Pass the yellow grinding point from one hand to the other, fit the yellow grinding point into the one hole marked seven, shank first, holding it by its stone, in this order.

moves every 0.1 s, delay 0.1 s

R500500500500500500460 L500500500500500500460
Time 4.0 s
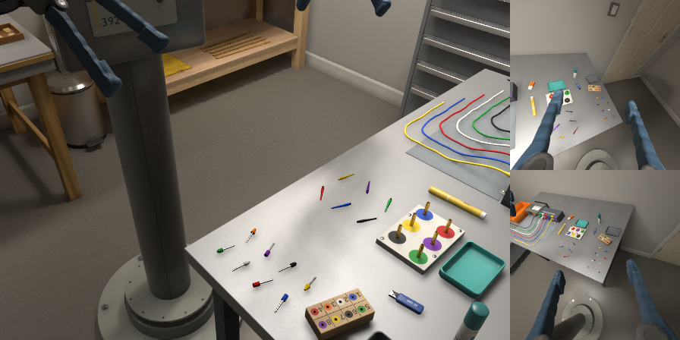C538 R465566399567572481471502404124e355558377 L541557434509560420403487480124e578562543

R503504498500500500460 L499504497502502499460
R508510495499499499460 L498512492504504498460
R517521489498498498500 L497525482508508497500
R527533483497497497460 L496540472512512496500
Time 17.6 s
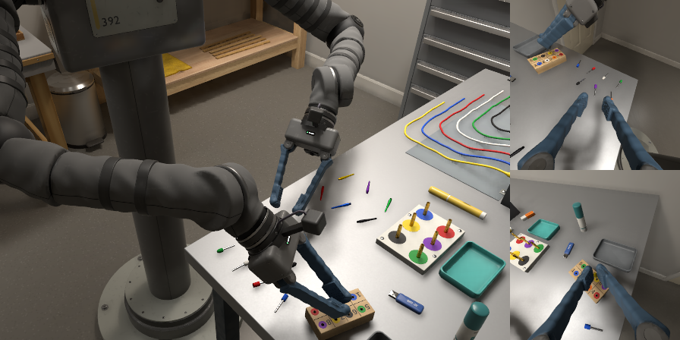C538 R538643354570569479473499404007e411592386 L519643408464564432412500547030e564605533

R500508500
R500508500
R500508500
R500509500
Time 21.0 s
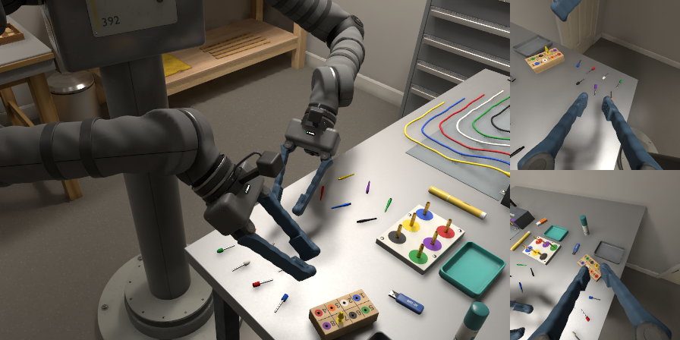C538 R524622358570568479473499404022e395584379 L519643408464564432412500547030e564605533

hold
hold
hold
hold
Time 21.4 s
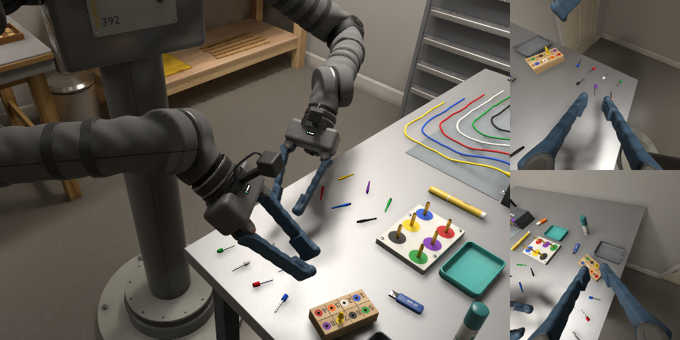C538 R524622358570568479473499404022e395584379 L519643408464564432412500547030e564605533

hold
hold
hold
hold
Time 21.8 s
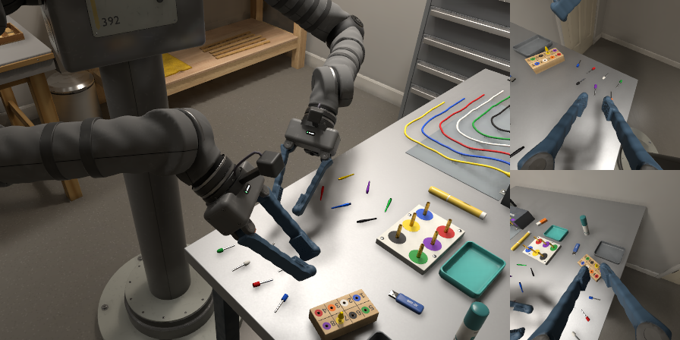C538 R524622358570568479473499404022e395584379 L519643408464564432412500547030e564605533

done
